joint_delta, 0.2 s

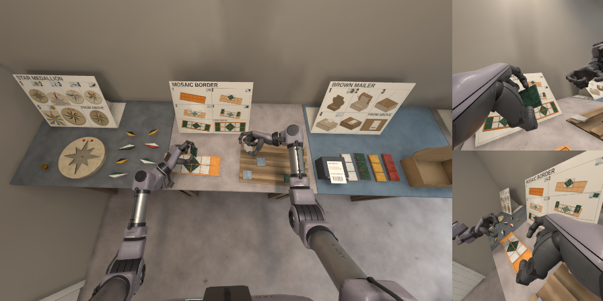R joints 22 7 76 72 -88 -5, 505 -95 183, -49 74 -46, 85 53 -6, 32, tips 15 14 110, 24 79 111, 5 44 74, -11 40 66, -27 37 59. L joints -2 14 93 106 -42 -62, 506 141 173, 40 -76 -51, -69 12 -71, 25, tips 15 -20 109, 24 -76 110, 5 -45 63, -12 -42 57, -28 -40 52. Torso joints 613. Base. Head -2 68. Camera 217 -2 881, 37 -1 -93, -3 -100 0

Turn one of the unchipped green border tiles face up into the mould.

R514502480471477405501t500500500i500500501m500500499r500500500l500500500 L482496546327544638485t502489497i499510497m500500500r500500500l500500500
